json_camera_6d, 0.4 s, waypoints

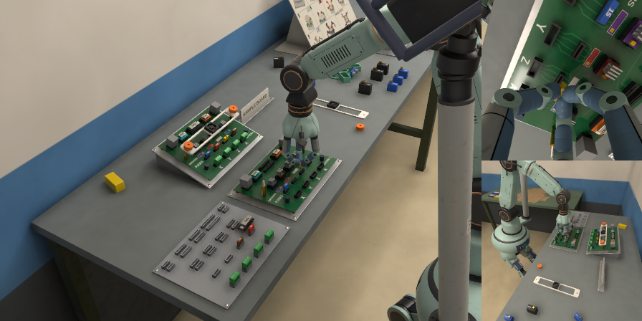R 157 2 1299, 7 81 58, -84 -26 47, 1, tips 0 -10 145, 5 6 143, -5 6 143. Base. Camera 820, -6 -81 -59
{"arm": {"position": [0.157, 0.002, 1.299], "rotation": [-0.535, 0.525, -0.662, -0.841, -0.264, 0.472], "gripper": 0.001, "thumb": [0.000, -0.010, 0.145], "index": [0.005, 0.006, 0.143], "middle": [-0.005, 0.006, 0.143]}, "base": [0.000, 0.000, 0.000]}

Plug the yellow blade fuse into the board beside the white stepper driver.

{"arm": {"position": [0.159, 0.010, 1.304], "rotation": [-0.529, 0.520, -0.671, -0.846, -0.260, 0.465], "gripper": 0.043, "thumb": [0.000, 0.023, 0.120], "index": [-0.028, -0.017, 0.106], "middle": [0.029, -0.017, 0.106]}, "base": [0.000, 0.000, 0.000]}
